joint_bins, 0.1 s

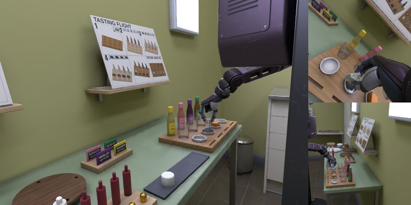R joints 46 66 -84 124 25 -45 52, 396 -174 947, 0 0 -100, 90 44 0, 18, tips 13 23 105, 20 54 106, 6 53 105, -9 36 47, -18 35 42. Torso joints 813. Base. Camera -220 428 1178, 86 -47 -18, -48 -87 -4

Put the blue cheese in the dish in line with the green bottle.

132 133 128 118 139 136 123 11 128 128 128 128 128 128 128 128 128 128 128 128 128 128 128 128 128 128 128
